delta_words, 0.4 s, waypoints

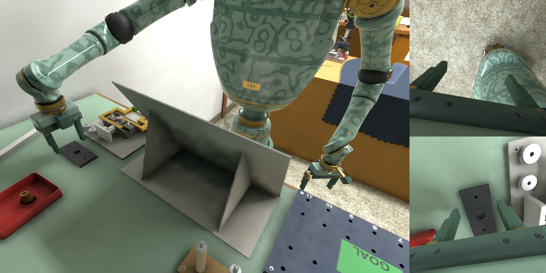R -402 442 514, 1 100 0, 57 -1 82, 69. L 498 690 578, 0 100 0, -100 0 -8, 110. Base. Camera 1277, 3 61 79, 100 -4 0

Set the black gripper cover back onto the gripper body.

R left 1 down 20 away 1 tipleft 1 L right 0 B500500500
